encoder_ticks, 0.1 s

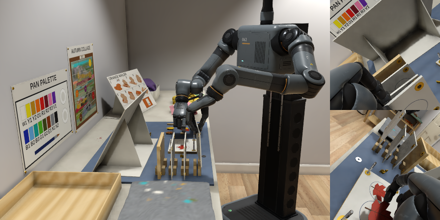R joints 27 28 -48 100 34 -60 7, 545 -4 73, -1 -1 -100, 66 75 -1, 27, tips 17 17 108, 27 77 109, 6 44 72, -13 40 64. L joints 30 50 -23 92 63 -65 -8, 650 282 185, -1 0 -100, -84 55 0, 0, tips 17 -39 124, 24 -53 126, 6 -53 124, -13 -51 121. Torso joints 734. Base. Camera 1277 1236 557, -44 -86 -26, -89 46 -2
2355,2361,1507,3188,2437,1366,2126,27,17,17,108,27,77,109,6,44,72,-13,40,64,2395,2617,1791,3099,2764,1307,1958,0,17,-39,124,24,-53,126,6,-53,124,-13,-51,121,734,0,0,2048

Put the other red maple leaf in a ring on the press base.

2372,2319,1494,3102,2412,1410,2134,26,17,18,107,27,76,108,6,44,73,-13,40,64,2394,2618,1792,3101,2764,1306,1959,0,23,-76,103,22,-28,113,6,-45,119,-12,-45,118,734,0,0,2048
